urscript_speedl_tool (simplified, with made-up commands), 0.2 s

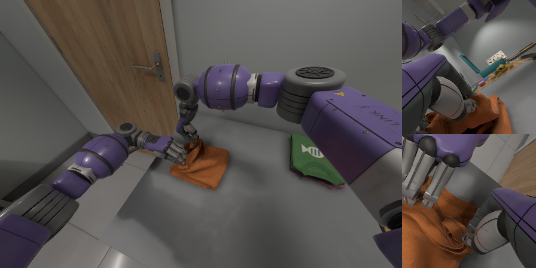R -23 421 354, 53 83 -19, -78 56 28, 0, tips 16 46 122, 16 58 126, 4 53 124, -12 50 121. L -75 422 257, 69 68 -24, -64 74 22, 0, tips 17 -45 122, 19 -60 126, 5 -56 125, -13 -51 122. Base. Head -11 47. Camera 1282, 0 73 68, 100 0 0

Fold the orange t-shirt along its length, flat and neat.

right: speedl(in_tool([0.000, 0.045, 0.036, 0.09, 0.01, -0.01]), a=5)
right: rq_move(255)
right: set_thumb([0.000, 0.000, 0.000])
right: set_index([0.000, 0.000, 0.000])
right: set_middle([0.000, 0.000, 0.000])
right: set_ring([0.000, 0.000, 0.000])
left: speedl(in_tool([0.004, 0.055, 0.022, 0.09, 0.01, -0.01]), a=5)
left: rq_move(255)
left: set_thumb([0.000, 0.000, 0.000])
left: set_index([0.000, 0.000, 0.000])
left: set_middle([0.000, 0.000, 0.000])
left: set_ring([0.000, 0.000, 0.000])
set_base([0.000, 0.000, 0.00])
set_head([0.00, 0.00])
